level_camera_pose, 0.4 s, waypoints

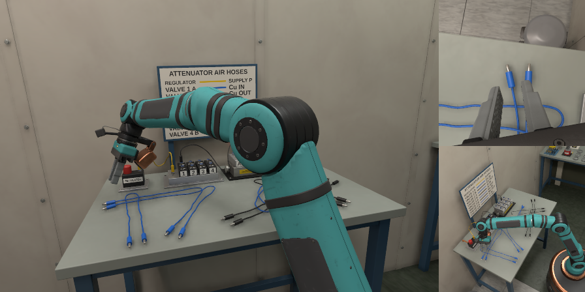R -359 283 769, -36 90 -24, -56 0 83, 24. Camera 380, -1 24 97, 100 4 0
R410571442464590476444500583024

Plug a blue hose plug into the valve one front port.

R407573440460588474445500584024
